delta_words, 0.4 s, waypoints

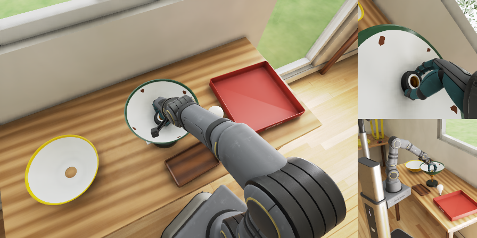R -44 647 350, 1 100 0, -48 0 88, 46, tips 14 10 104, 20 69 106, 6 70 105. Base. Camera 797, 1 88 47, 100 -1 0

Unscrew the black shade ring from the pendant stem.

R right 1 away 1 ccw 30 tipleft 1 close 14t499519497i499489499m500485497 B500500500
